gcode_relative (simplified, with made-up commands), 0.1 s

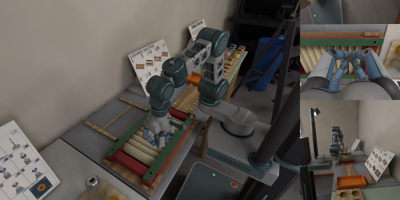R 318 341 126, 0 -1 -100, 72 69 0, 11, tips 0 -15 155, 14 0 156, 0 15 157, -16 0 156. Base. Camera 84 774 696, 43 -68 -59, -84 -54 1

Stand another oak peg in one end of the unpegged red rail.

G91 G1 X-6.0 Y20.9 Z-0.1 A0.0 B0.0 C0.0 S0.0
M100 (ring) 1.1 0.0 -1.0
